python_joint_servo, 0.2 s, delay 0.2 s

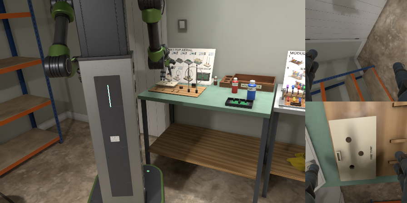R joints 7 13 84 -15 -61 -156, 606 -311 828, -1 0 -100, -88 47 1, 126, tips 0 -76 145, 12 74 146, -12 74 146. L joints 1 -50 137 1 -67 -1, 316 222 901, 87 0 -50, -50 0 -87, 126, tips 0 75 145, 12 -74 147, -12 -74 147. Torso joints 657. Base. Camera -1258 -238 1367, 93 3 -37, 1 -100 -6
right.servo_j([0.123, 0.234, 1.473, -0.264, -1.066, -2.728])
right.gripper.move(0.126)
right.move_thumb(0.000, -0.076, 0.145)
right.move_index(0.012, 0.074, 0.146)
right.move_middle(-0.012, 0.074, 0.146)
left.servo_j([0.023, -0.871, 2.392, 0.009, -1.173, -0.026])
left.gripper.move(0.126)
left.move_thumb(0.000, 0.075, 0.145)
left.move_index(0.012, -0.074, 0.147)
left.move_middle(-0.012, -0.074, 0.147)
torso.move(0.657)
base.move(0.000, 0.000, 0.000)

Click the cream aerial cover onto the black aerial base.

right.servo_j([0.126, 0.234, 1.431, -0.268, -1.025, -2.718])
right.gripper.move(0.120)
right.move_thumb(0.000, -0.070, 0.145)
right.move_index(0.012, 0.068, 0.146)
right.move_middle(-0.012, 0.068, 0.146)
